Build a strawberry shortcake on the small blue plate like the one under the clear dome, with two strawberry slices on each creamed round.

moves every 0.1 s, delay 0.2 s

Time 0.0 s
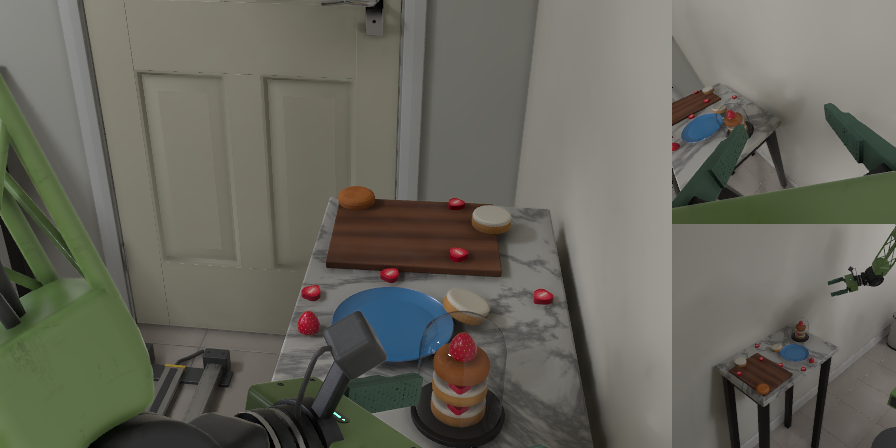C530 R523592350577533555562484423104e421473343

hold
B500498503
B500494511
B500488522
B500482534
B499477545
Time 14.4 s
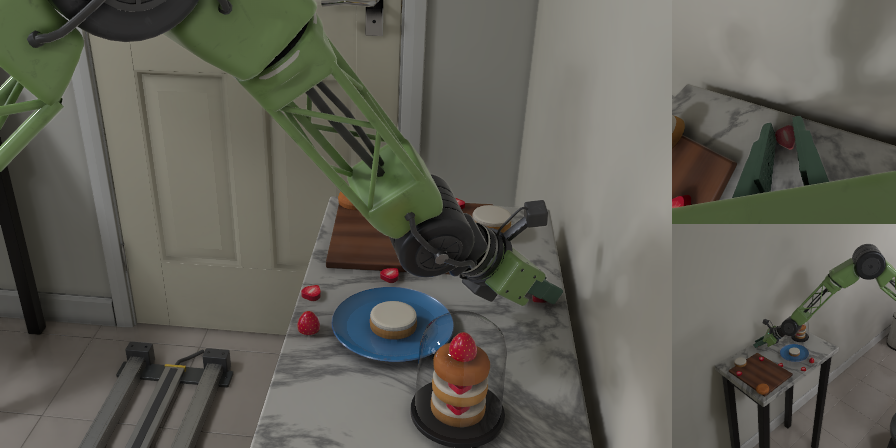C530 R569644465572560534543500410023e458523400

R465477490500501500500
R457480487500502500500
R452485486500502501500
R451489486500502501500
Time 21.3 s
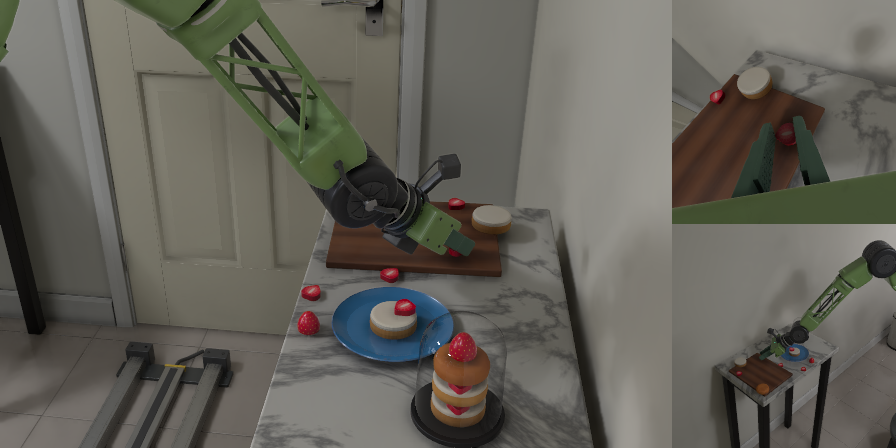C530 R542639485564563544557500418024e443514408

R474483464500506500500
R471488459500507500500
R469493458500508500500
R470498458500508500500
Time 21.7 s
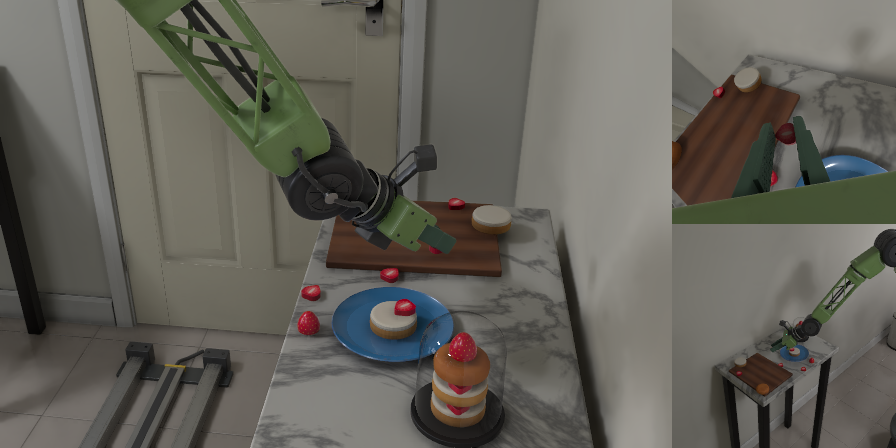C530 R533631471567563539551500414024e435503401

R472501461500507500500
R476505467499505500500
R481508474499504500500
R487511483500503501500
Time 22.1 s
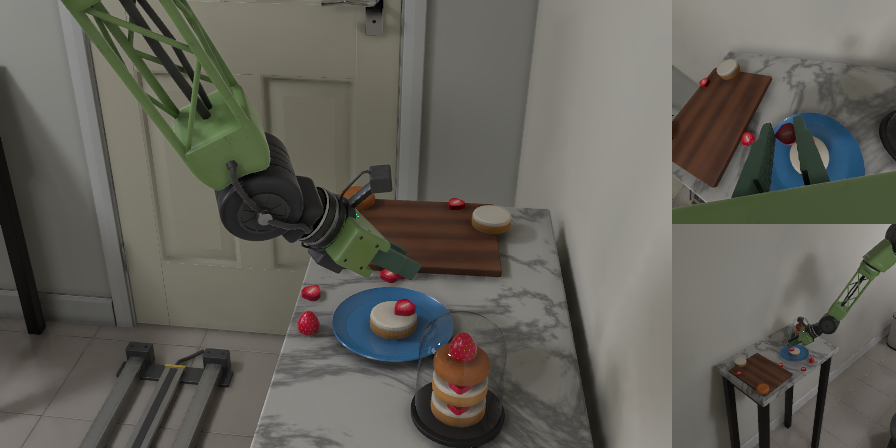C530 R521630454571562533542500409024e428494394

R493510490
R497506496
hold
hold
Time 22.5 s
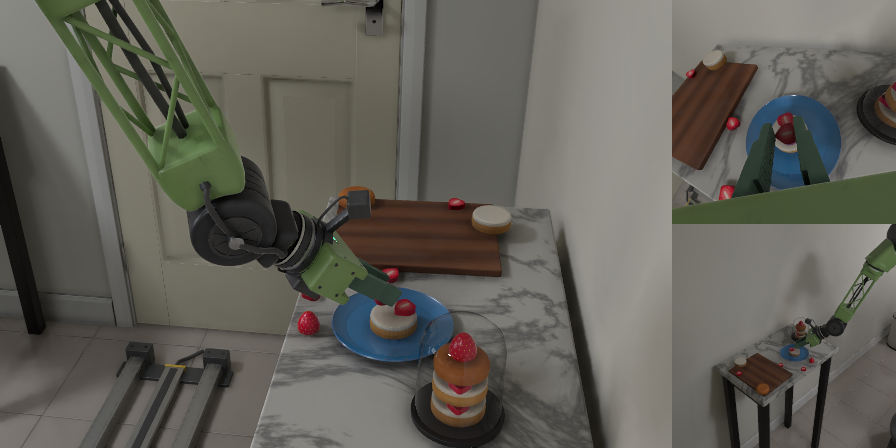C530 R517634447572563530539500408024e427493392

hold
R501506501
R501511501
R501513501
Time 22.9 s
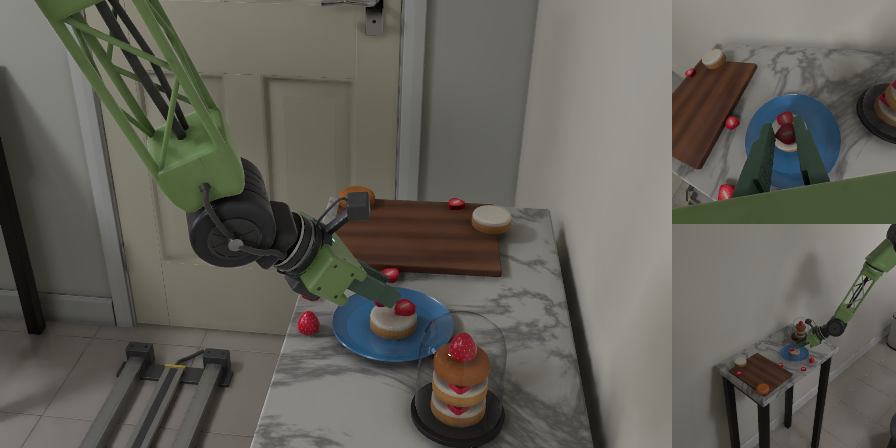C530 R516634447572563530539500408024e427493392

R500510500
R500507500
R500504500500500499509
hold
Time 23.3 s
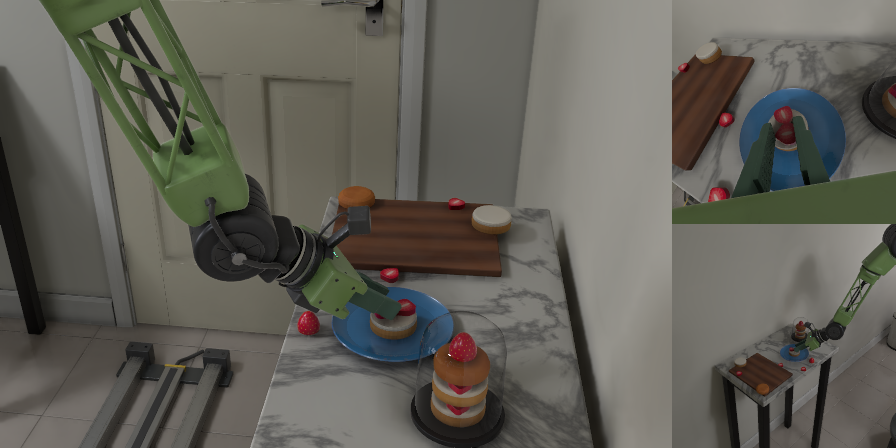C530 R517639447571563530539500408024e430496395

R500501500
hold
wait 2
R499493501
R500486503
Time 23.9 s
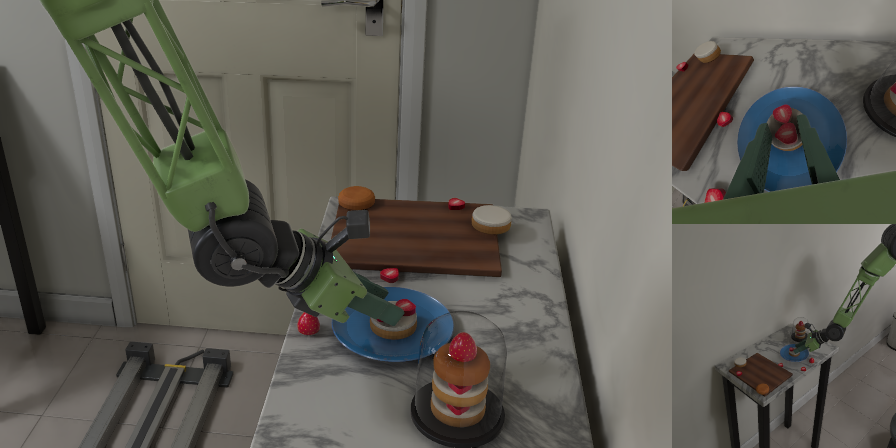C530 R517640447572562530539500408033e431497395

R506480512
R514479522500500500538
R521481532
R526484538500499500500
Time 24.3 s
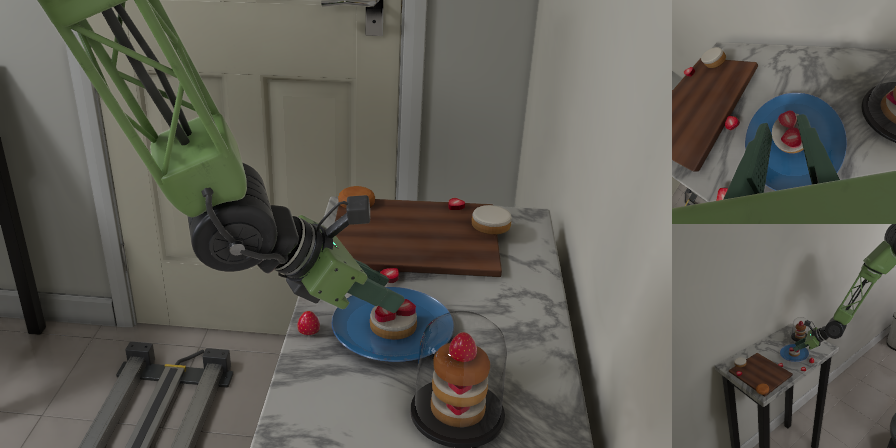C530 R517635449572562530539500408033e428495394

R530490542
R531493542501499499500
R531496542501498498500
R532498542
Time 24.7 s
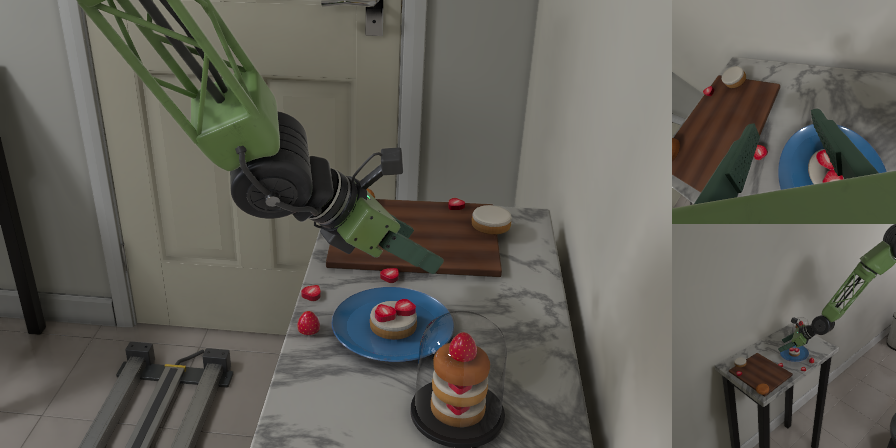C530 R528628465572563530539500408071e428498399

R532499542500499499500
R532501542500499499500
R531504541501498499500
R530506540
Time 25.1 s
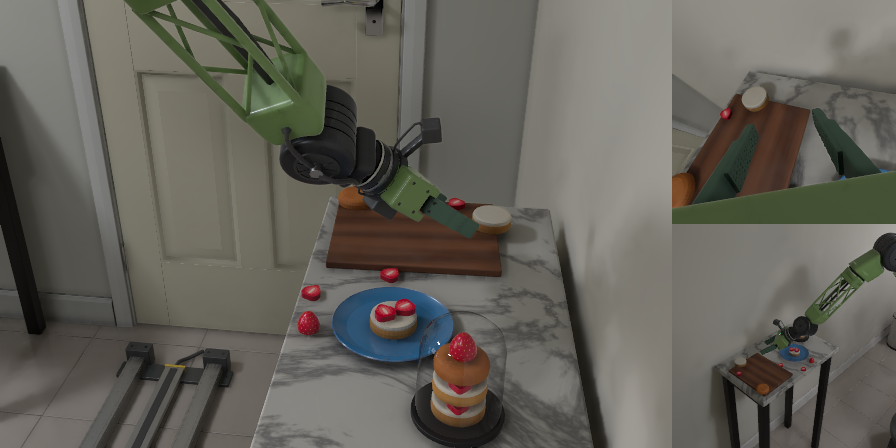C530 R540627484572562532541500409071e434507408

R526507534
R521508527
R514508517
R509509510500499499500
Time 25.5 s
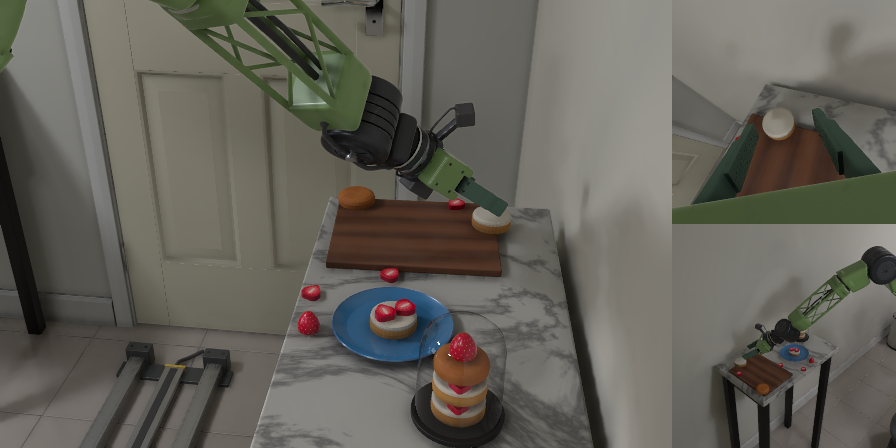C530 R552629501571561534543500410071e441519417

hold
R501502501
R500500500
hold
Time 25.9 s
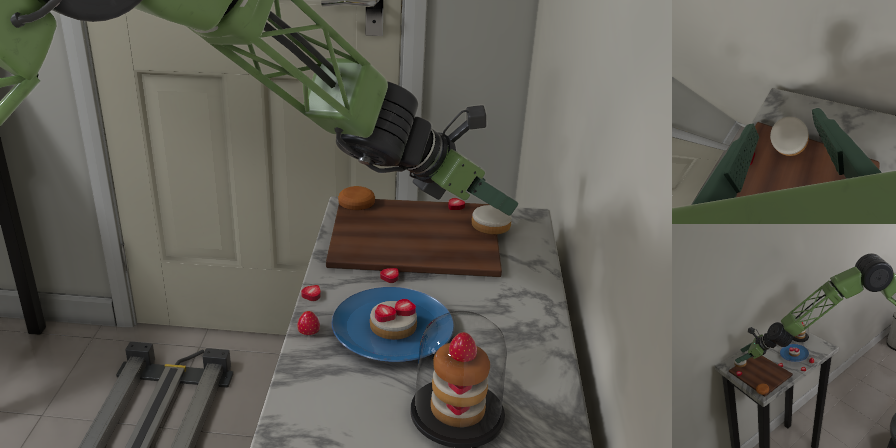C530 R556633506572561534543500410071e444525420

R500501500
R501505500
R502510501
R503516501
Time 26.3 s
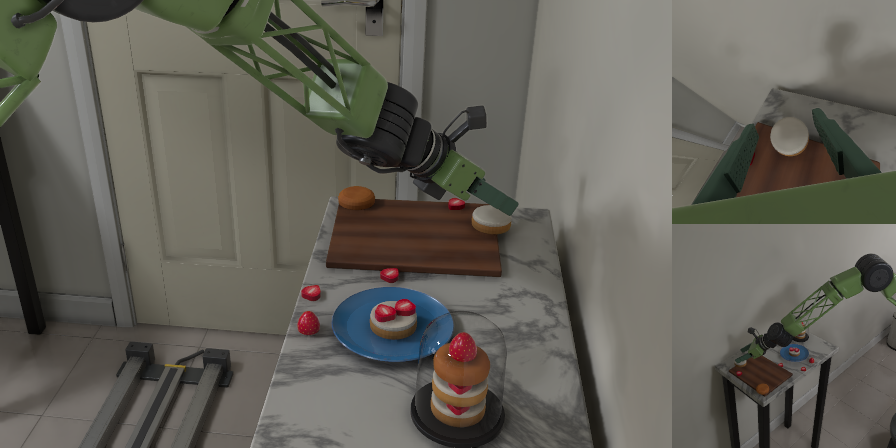C530 R556633506572560534543500410071e444525420

R503519501
R502517500
R501512500500500500487
R500507500
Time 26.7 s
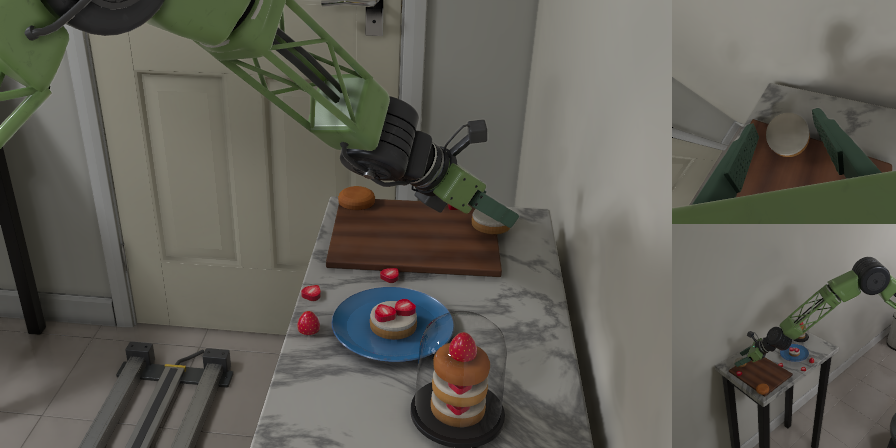C530 R557639507572561534543500410071e446529422

R500504500
hold
hold
R500500500500500500495
